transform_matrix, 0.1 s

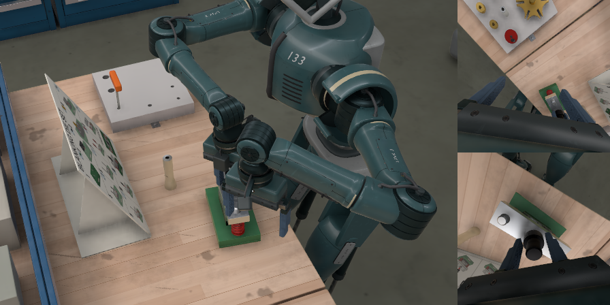R 309 124 119, -1 1 -100, -64 77 1, 46. L 338 360 243, -1 -2 -100, 66 -75 1, 110. Base. Camera 708 1308 1343, -24 -70 -67, -94 34 -3
right matrix: -0.766 -0.643 -0.009 0.309 -0.643 0.766 0.011 0.124 -0.001 0.014 -1.000 0.119; gripper: 0.046
left matrix: 0.754 0.657 -0.005 0.338 0.657 -0.754 -0.017 0.360 -0.015 0.009 -1.000 0.243; gripper: 0.110
base: 0.000 0.000 0.000

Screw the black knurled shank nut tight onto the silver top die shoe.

right matrix: -0.395 -0.919 -0.011 0.309 -0.919 0.394 0.010 0.124 -0.005 0.014 -1.000 0.119
